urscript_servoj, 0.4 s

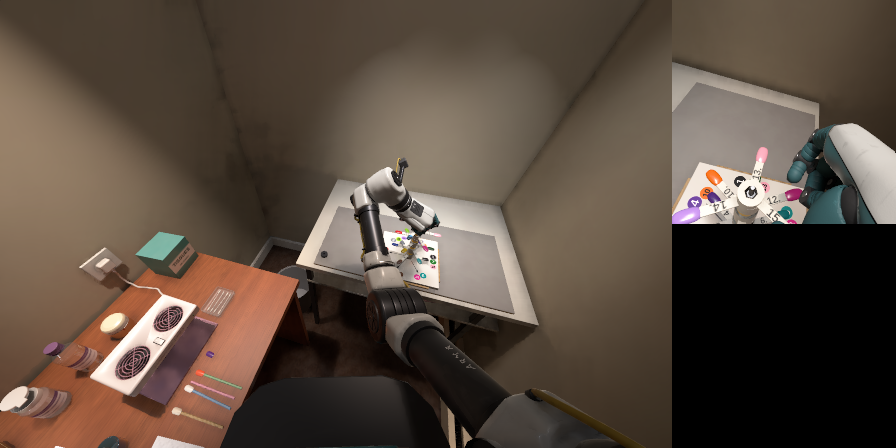R joints 42 -11 63 -53 -106 116, 571 -270 1002, 32 -18 -93, -45 -89 1, 21, tips 17 22 106, 17 72 107, 6 44 74, -10 41 65, -21 39 60. Torso joints 411. Base. Camera 77 -3 1516, 70 -1 -72, -2 -100 0
servoj([0.7417, -0.1859, 1.1081, -0.9184, -1.8471, 2.0315])
rq_move(199)
set_thumb([0.017, 0.022, 0.106])
set_index([0.017, 0.072, 0.107])
set_middle([0.006, 0.044, 0.074])
set_ring([-0.010, 0.041, 0.065])
set_little([-0.021, 0.039, 0.060])
set_torso([0.411])
set_base([0.000, 0.000, 0.0000])

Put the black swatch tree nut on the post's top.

servoj([0.7463, -0.1971, 1.1388, -0.8647, -1.7437, 1.7257])
set_index([0.016, 0.072, 0.107])
set_middle([0.006, 0.044, 0.073])
set_ring([-0.010, 0.040, 0.066])
set_little([-0.021, 0.039, 0.059])
set_base([0.000, 0.000, -0.0002])
